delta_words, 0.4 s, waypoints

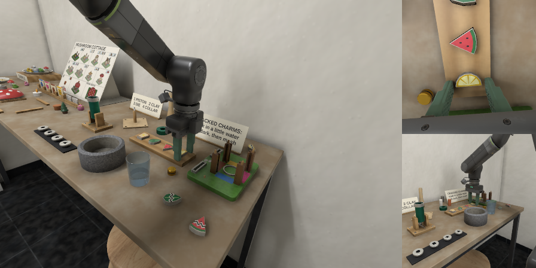R -25 289 476, 0 100 0, 55 0 83, 47. Base. Camera 1114, 4 43 90, 100 -9 0

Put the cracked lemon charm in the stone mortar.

R right 2 up 44 away 1 tipaway 0 B500500500
